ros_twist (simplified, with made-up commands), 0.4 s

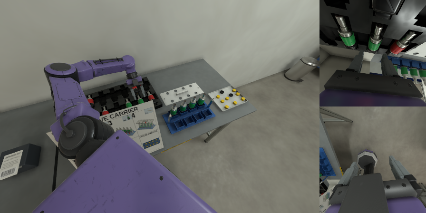R 459 -419 332, 0 0 -100, -33 -95 0, 94. L 394 438 91, -29 -55 -78, 89 -46 0, 51. Base. Head 38 56. Camera 107 45 668, 44 34 -83, 61 -79 0

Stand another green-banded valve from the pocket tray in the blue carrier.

right_twist: {linear: {x: 0.000, y: 0.000, z: 0.000}, angular: {x: 0.00, y: 0.00, z: 0.00}}
right_gripper: {position: 0.094}
left_twist: {linear: {x: 0.001, y: 0.001, z: 0.000}, angular: {x: 0.00, y: 0.00, z: 0.00}}
left_gripper: {position: 0.051}
cmd_vel: {linear: {x: 0.000, y: 0.000}, angular: {z: 0.000}}
head: {pan: 0.00, tilt: 0.00}
